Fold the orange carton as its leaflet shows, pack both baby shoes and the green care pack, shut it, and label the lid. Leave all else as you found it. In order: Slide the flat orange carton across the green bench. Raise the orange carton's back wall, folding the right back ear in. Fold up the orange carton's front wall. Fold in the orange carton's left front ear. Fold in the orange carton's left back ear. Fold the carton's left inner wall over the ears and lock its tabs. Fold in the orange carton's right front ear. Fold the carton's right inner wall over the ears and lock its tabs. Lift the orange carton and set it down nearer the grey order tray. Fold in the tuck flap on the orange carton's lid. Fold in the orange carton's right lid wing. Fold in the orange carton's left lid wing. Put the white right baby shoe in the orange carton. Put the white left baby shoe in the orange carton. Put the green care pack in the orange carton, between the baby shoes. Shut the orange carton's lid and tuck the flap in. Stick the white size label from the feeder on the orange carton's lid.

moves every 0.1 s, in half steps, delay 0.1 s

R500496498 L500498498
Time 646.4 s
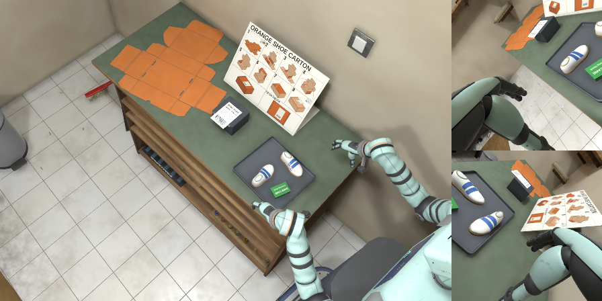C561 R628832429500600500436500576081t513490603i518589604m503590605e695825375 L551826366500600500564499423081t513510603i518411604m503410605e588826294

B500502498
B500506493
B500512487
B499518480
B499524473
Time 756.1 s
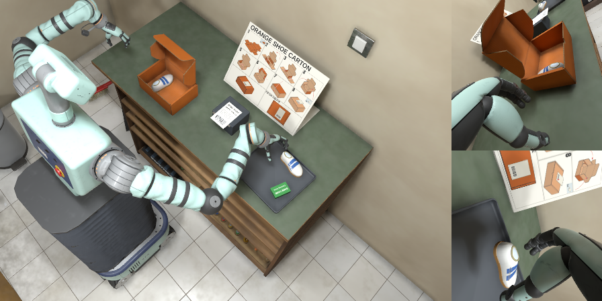C561 R574850439534585460576500566070t513498605i518580606m503580606e504815380 L400831558500600500400500506052t513493604i518428605m503428605e316807528

R563508486500514498500
R533502492
R508498497500502498500
hold
hold
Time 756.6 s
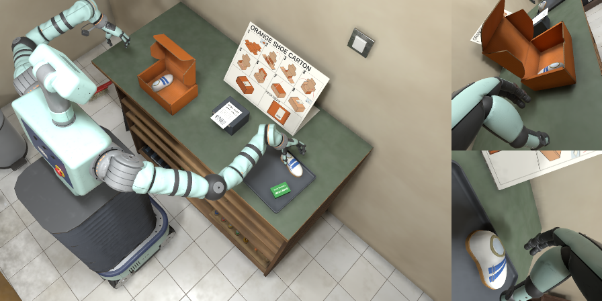C561 R585852437531585457581501559070t513498605i518580606m503580606e505812386 L400831558500600500400500506052t513493604i518428605m503428605e316807528

R500498498
hold
R498514500t500504500i499497500m500496500
R496544500500496500500
R496558500t500504500i500497500m500496500
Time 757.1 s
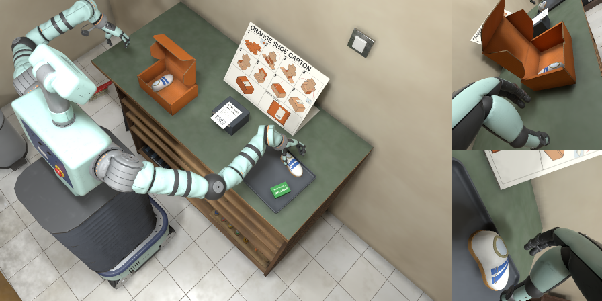C561 R586855437531585457581500559067t513500605i518579606m503579606e505813386 L400831558500600500400500506052t513493604i518428605m503428605e316807528

R496548500t500501500i500501500m500500499
R496532500t500506500i500497500m500498499
R496518498t500501500i500499500m500499500
R498508498t500503500m500498500
R498506496500498500500t500499500i501498500m500500501
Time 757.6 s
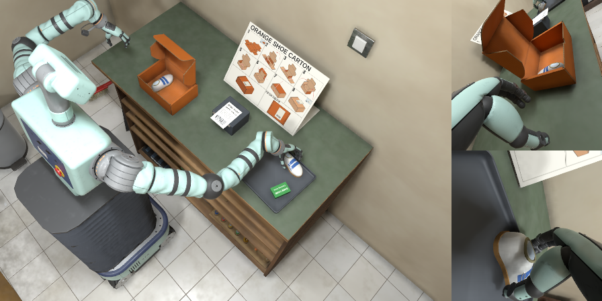C561 R585865438532585458580500560060t513504605i516578605m503575605e503816389 L400831558500600500400500506052t513493604i518428605m503428605e316807528

Rt500499500i502497500
hold
R500504496i502497500
Rt500503499i502494500m500495499
Rt500504500
Rt500504500i502498501m500495500
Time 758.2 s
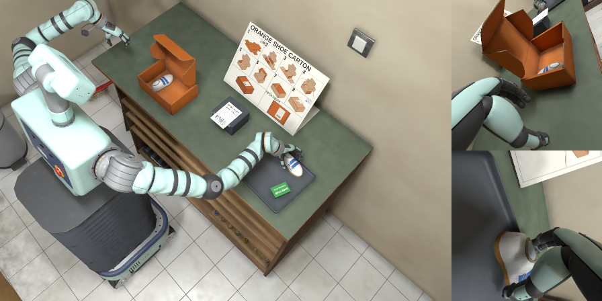C561 R585865438533585458579499561057t513505604i516577605m503573605e503817388 L400831558500600500400500506052t513493604i518428605m503428605e316807528

Rt500505500m500495500
Rm500495500
Rt500504500i502499500m500495500
Rt500504500i502499500m500495500
Rt500504500m500495500
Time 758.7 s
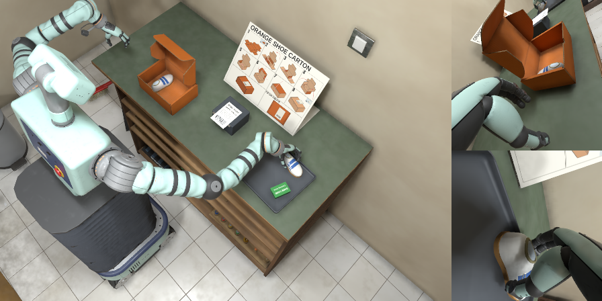C561 R585865438533585458579499561048t513511604i516577605m503566605e503817388 L400831558500600500400500506052t513493604i518428605m503428605e316807528

Rt500504500m500495500
Rt499500500i502497501m500499500
Rt500509499i501491501m500497499
Rt501518496i501485500m500494498
Rt502524494i501481499m500492497
Rm501490497
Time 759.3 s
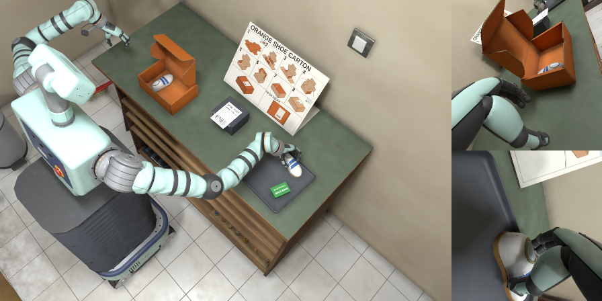C561 R585865438533585458579499561039t514517604i516573605m503565605e503816388 L400831558500600500400500506052t513493604i518428605m503428605e316807528

R498502494t500520495i501486499m501484496
R498496494m501482496
R498478494
R498452496
R498430498t500515496i501496499m501487496
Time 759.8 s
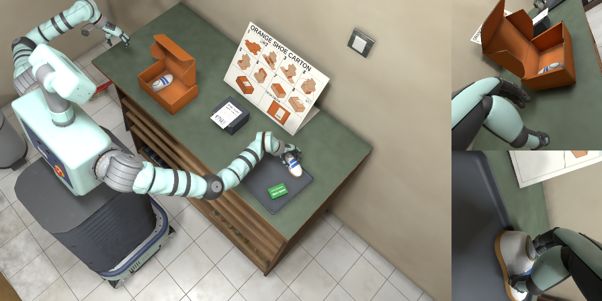C561 R585862437533585458579500561035t513518604i517566605m503564606e503815387 L400831558500600500400500507052t513493604i518428605m503428605e316807528

R496420498m501488496e515472491
R498436498t500518496i500495499m501487496
R498468498t501520495i500493500
Rt501518496i500494500
Rt500515497i500496500m501488497
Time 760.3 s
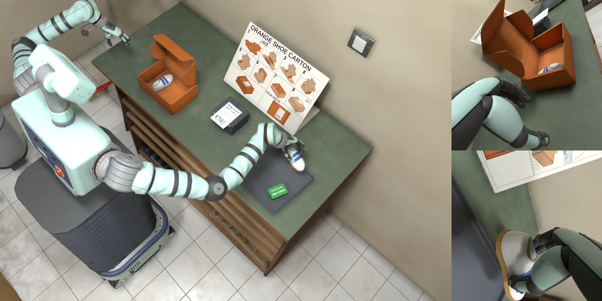C561 R585848437532585458579500561035t513517604i517567605m503564606e505811384 L400831558500600500400500506052t513493604i518428605m503428605e316807528

Rm501488496
hold
hold
hold
hold
R447490506498486500500
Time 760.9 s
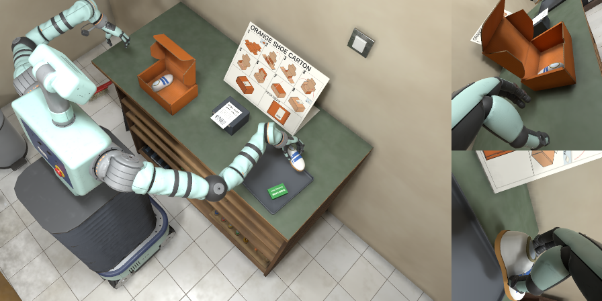C561 R585848437532585458579500561036t514517604i518567605m504564606e505811384 L400831558500600500400500506052t513493604i518428605m503428605e316807528

R397484515498470500500
R379482514498464500500t500517496
R379480514498464502500t501519495i499494499m500487496
R379482516498464502500t501522494i499492499m500486496e489502451
R381484516496464502500t501523494i499491499
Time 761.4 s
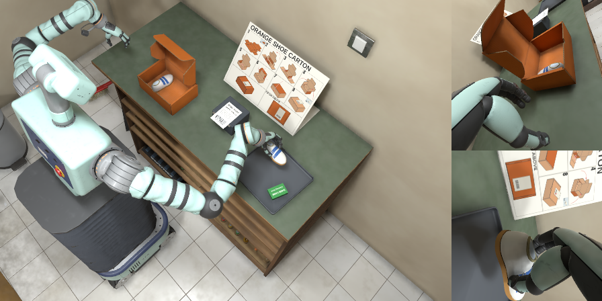C561 R558844442544584467559501581035t514517604i517566605m503564606e501816367 L400831558500600500400500506052t513493604i518428605m503428605e316807528

R381484516496464502500
R381482516498464504500t501522494m501485495
R381482516498464504500
R383482516496464502500
R388484520496464502500
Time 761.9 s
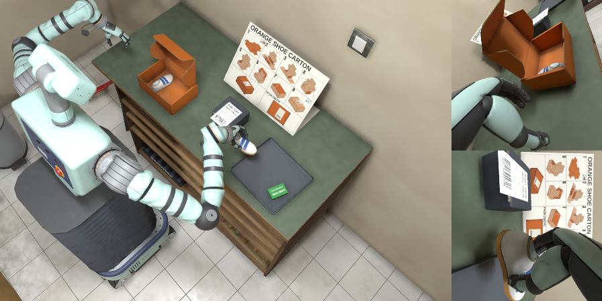C561 R529841447552583480532503595035t514518604i517567605m503564606e500816361 L400831558500600500400500507052t513493604i518428605m503428605e316807528

R394488529498462502500
R401492545498460502500
R405496562496458502500
R407498572498454502500
R407498574498454502500
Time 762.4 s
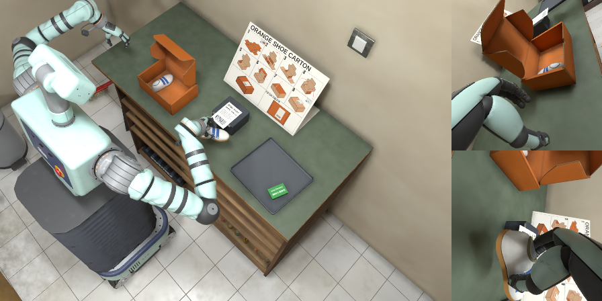C561 R499839460556583499492507599035t514518604i517567605m503564606e500820373 L400831558500600500400500506052t513493604i518428605m503428605e316807528

R407498574498454502500
R409496574498454502500
R411496574498456502500
R412496578498460502500e479510593
R414496582498462502500
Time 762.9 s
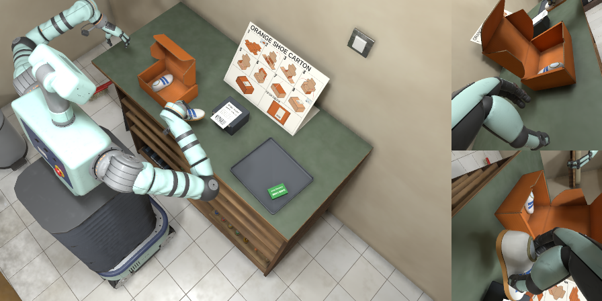C561 R477839479552583517456509589035t514518604i517567605m503564606e499822391 L400831558500600500400500506052t513493604i518428605m503428605e316807528

R416496582500464502500
R418496580500468500500
R427496575500470500500
R453498565500478502500t500521494
R484500555502486502500
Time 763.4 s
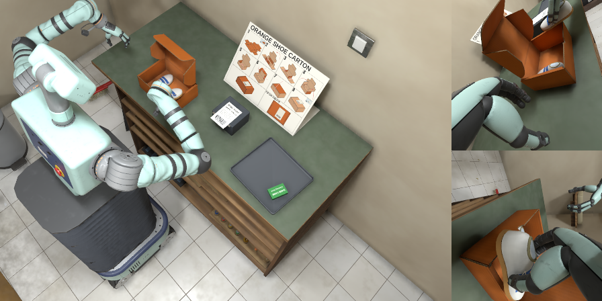C561 R454839504544584531429511570035t514518604i517567605m503564606e490820419 L400831558500600500400500506052t513493604i518428605m503428605e316807528

R514504557502492500500
R534508561
R535518549
R526534528e486514505
R518560505e485532487
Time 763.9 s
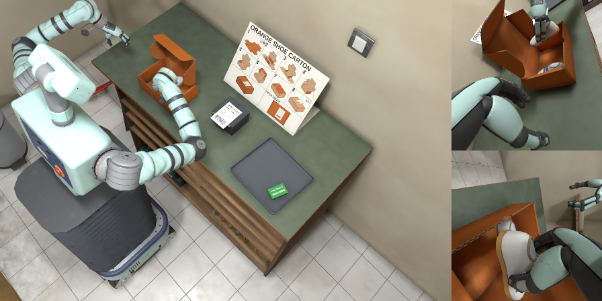C561 R459843519542584533426511566035t514518604i517566605m503564606e486819425 L400831558500600500400500506052t513493604i518428605m503428605e316807528

R515580491e486542475
R511576487
R507560490
R502542494
R500528496t498514497i500496500m501487496
